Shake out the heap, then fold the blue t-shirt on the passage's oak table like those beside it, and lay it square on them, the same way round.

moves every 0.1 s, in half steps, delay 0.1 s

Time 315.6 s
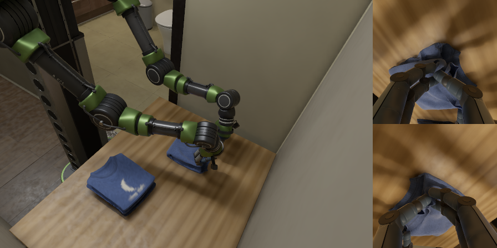C547 R533708389475596515405479476000t500485644i512499644m488499646e445648397 L547708416475596515536524410000t500506645i512495647m488502646e484656473

R508528494502504507500 L508530494504500506500
R508528496504504508500 L508528494504500506500
R506528496504504506500 L506528496502500505500
R503520497 L503518497
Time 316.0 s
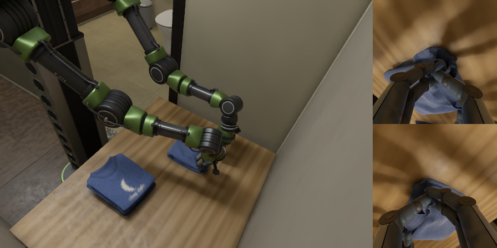C547 R534713388471594517406475478000t500485644i512499644m488499646e449644395 L548713415472594517535527410000t500506645i512495647m488502646e486653471

L500510500501500503500
hold
L497498501500500500500
hold
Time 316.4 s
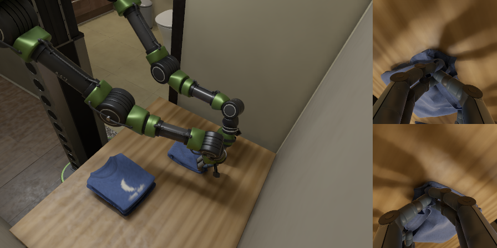C547 R535715388471594518406475478000t500485644i512499644m488499646e451641394 L549715414470594518535528410000t500506645i512495647m488502646e488652470

hold
hold
R496498501
R494496500
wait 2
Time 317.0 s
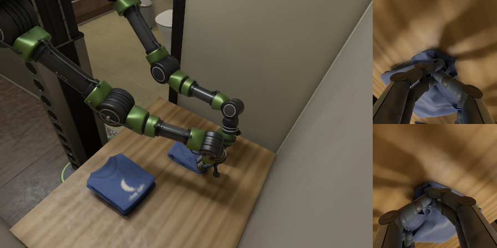C547 R534715388471594518406475478000t500485644i512499644m488499646e451641395 L549715414470594518535528410000t500506645i512495647m488502646e488652470

hold
hold
R496496501 L497496501
R496494501t500511495i500496497m500493495 L499494502t500488493i500510494m500506495
Rt500500499i500510501m500509500 L499494504t500503498i500496498m500490499
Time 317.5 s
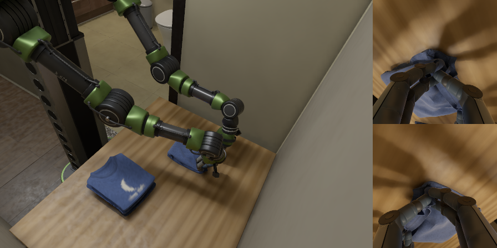C547 R534714388471594518406475478000t500485644i512499644m488499646e451642395 L549715414471594518535528410000t500506645i512494647m488501646e488652471

R496494499t500491502i500522502m500522501 L499494504t500516501i500484500m500479501
R496494499t500488502i500524502m500524501 L499494504t500520502i500482501m500480501
R496492499t500490502 L499494502t500517502i500485501m500483501
R494492498t500496501i500508501m500508500 L499492502t500507500i500493500
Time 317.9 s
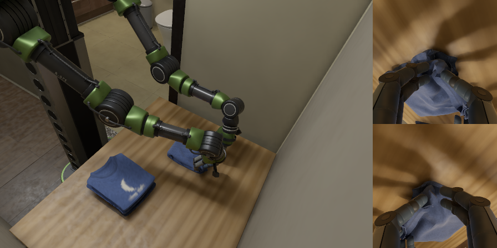C547 R534714388471594518406475478025t500477645i512519646m488519647e450642395 L549714415471594518535528410023t500521645i512480647m488483646e488652471

Li500498500
hold
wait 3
R497492501 L497492501
R497486501 L497486501
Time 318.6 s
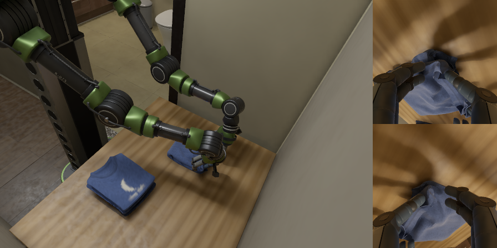C547 R534713388471594518406475478032t500475646i512524647m488524647e450642394 L549713415470594518535528410032t500525645i512476647m488476646e488652471

R497478501 L497478501
R496472501 L497472501
R498464499 L497464501
R496460501 L497460501
